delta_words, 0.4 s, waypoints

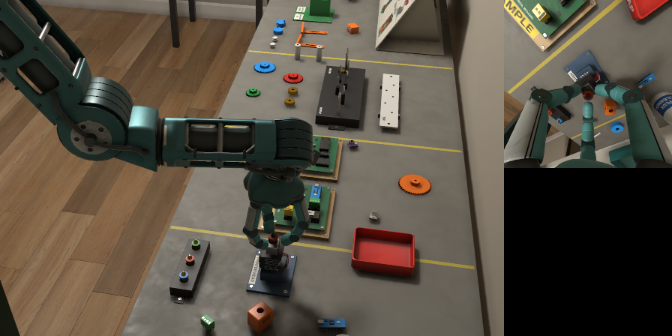R 32 743 788, 0 100 -2, 24 -2 -97, 27, tips 0 -22 152, 19 11 152, -19 11 152. Base. Camera 839, 0 61 80, 100 0 0

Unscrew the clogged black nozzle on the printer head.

R left 2 cw 53 open 1i500500500m500500500 B500500500
